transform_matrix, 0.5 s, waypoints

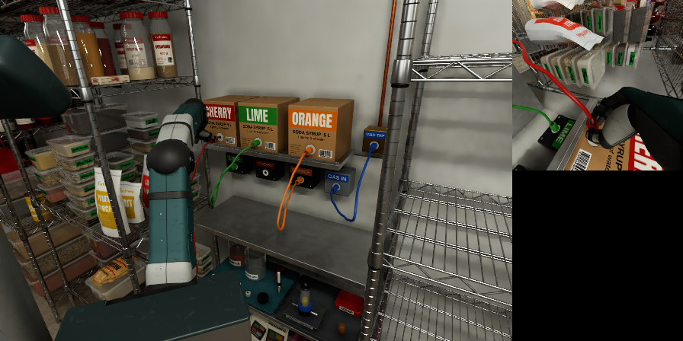R 725 -186 1215, 38 -65 -66, 84 54 -4, 15, tips 14 33 124, 24 63 125, 7 63 125. Base. Camera -401 -65 1513, 90 -24 -37, -28 -96 -4
matrix: -0.376 0.844 0.383 0.725 0.538 0.535 -0.651 -0.186 -0.754 -0.039 -0.655 1.215; gripper: 0.015; thumb: 0.014 0.033 0.124; index: 0.024 0.063 0.125; middle: 0.007 0.063 0.125
base: 0.000 0.000 0.000

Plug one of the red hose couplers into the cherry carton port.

matrix: -0.378 0.842 0.384 0.725 0.540 0.537 -0.648 -0.186 -0.752 -0.038 -0.658 1.215; gripper: 0.002; thumb: 0.016 0.051 0.117; index: 0.023 0.055 0.123; middle: 0.006 0.053 0.121
